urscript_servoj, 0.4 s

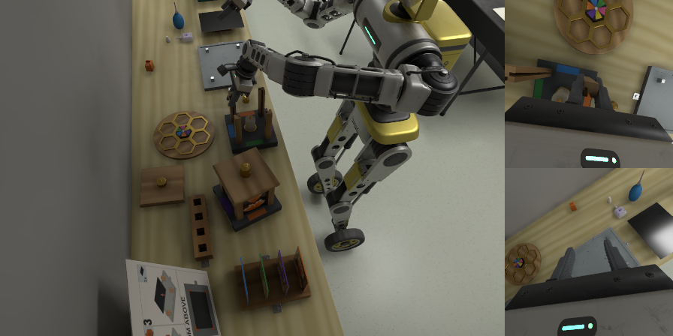R joints 11 42 16 119 -150 92 22, 468 -450 257, 67 -24 -71, -34 -94 0, 54. L joints 94 -14 -117 69 -102 64 93, 489 -116 132, 40 2 -91, 5 -100 0, 20. Torso joints 474. Base. Camera 543 707 972, -8 -53 -84, -99 16 -1
servoj([0.1941, 0.7370, 0.2879, 2.0730, -2.6098, 1.5999, 0.3904]) # right
rq_move(129) # right
servoj([1.6365, -0.2367, -2.0420, 1.2084, -1.7787, 1.1232, 1.6202]) # left
rq_move(209) # left
set_torso([0.474])
set_base([0.000, 0.000, 0.0000])

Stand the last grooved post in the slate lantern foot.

servoj([0.2000, 0.7374, 0.2825, 2.0649, -2.6104, 1.5989, 0.3893]) # right
servoj([1.6058, -0.2491, -2.0586, 1.1745, -1.7901, 1.1087, 1.6127]) # left
rq_move(255) # left
set_torso([0.473])
